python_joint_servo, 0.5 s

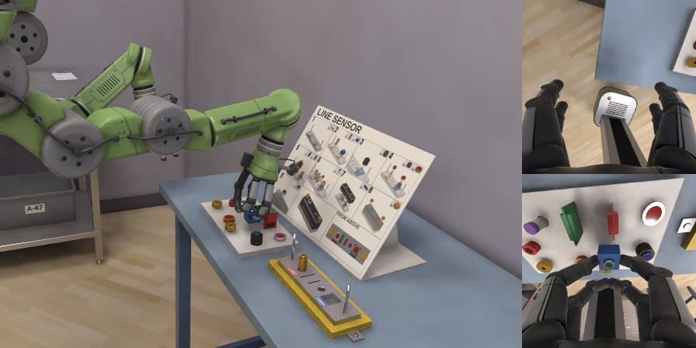R joints -19 42 38 15 126 147 -132, 566 -2 69, -30 -1 -95, 6 -100 -1, 24, tips 19 -19 146, 18 20 146, -18 5 141, -18 -6 142. L joints 31 -39 87 74 125 155 -164, 406 338 106, 19 -10 -98, 28 -95 15, 126, tips 18 74 147, 18 -74 147, -18 -74 147, -18 74 147. Torso joints 727. Base. Camera 231 -1022 598, 31 87 -38, 95 -31 6
right.servo_j([-0.340, 0.740, 0.665, 0.264, 2.206, 2.560, -2.302])
right.gripper.move(0.024)
right.move_thumb(0.019, -0.019, 0.146)
right.move_index(0.018, 0.020, 0.146)
right.move_middle(-0.018, 0.005, 0.141)
right.move_ring(-0.018, -0.006, 0.142)
left.servo_j([0.538, -0.676, 1.525, 1.294, 2.186, 2.714, -2.868])
left.gripper.move(0.126)
left.move_thumb(0.018, 0.074, 0.147)
left.move_index(0.018, -0.074, 0.147)
left.move_middle(-0.018, -0.074, 0.147)
left.move_ring(-0.018, 0.074, 0.147)
torso.move(0.727)
base.move(0.000, 0.000, 0.000)

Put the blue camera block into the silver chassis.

right.servo_j([-0.332, 0.707, 0.739, 0.243, 2.174, 2.599, -2.304])
right.gripper.move(0.008)
right.move_thumb(0.019, -0.002, 0.139)
right.move_index(0.018, -0.004, 0.136)
right.move_middle(-0.018, -0.004, 0.137)
right.move_ring(-0.018, 0.002, 0.138)
left.servo_j([0.539, -0.678, 1.526, 1.295, 2.186, 2.714, -2.869])
